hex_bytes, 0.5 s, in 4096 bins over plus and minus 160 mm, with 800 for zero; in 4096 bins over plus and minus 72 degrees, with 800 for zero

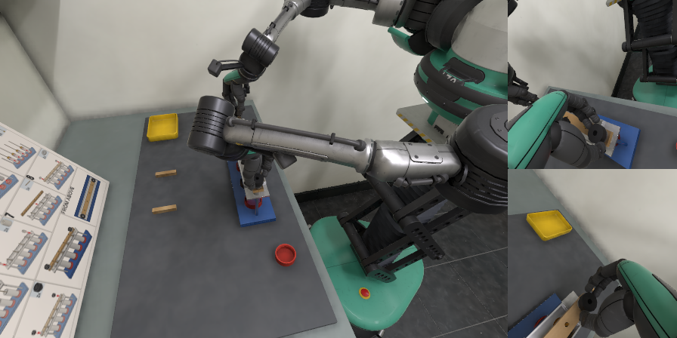R -54 389 632, 0 100 0, -53 0 85, 28, tips 15 26 124, 24 69 125, 7 68 125, -10 40 66, -22 39 60. L 4 390 360, -1 100 1, -48 1 -88, 28, tips 15 -25 124, 23 -69 126, 6 -67 126, -10 -41 66, -21 -39 59. Base. Camera 551, 0 71 70, 100 0 0

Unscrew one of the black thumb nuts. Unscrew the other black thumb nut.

80680F7FF8007FE53BEAD8178747D47F47EE7EC7F57E77EF8018017D280C8097D37F68018017FC80053EEAB80D7837D47FC8407E38018347E48007FF7DF7FF7F67EA800800800
